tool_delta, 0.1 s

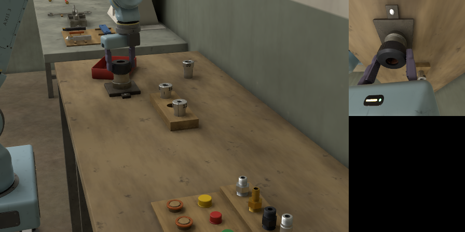R -130 411 1412, 1 100 0, 88 -1 47, 57. Camera 489, 0 38 93, 100 1 0

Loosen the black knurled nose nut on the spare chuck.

R513498500501500444491
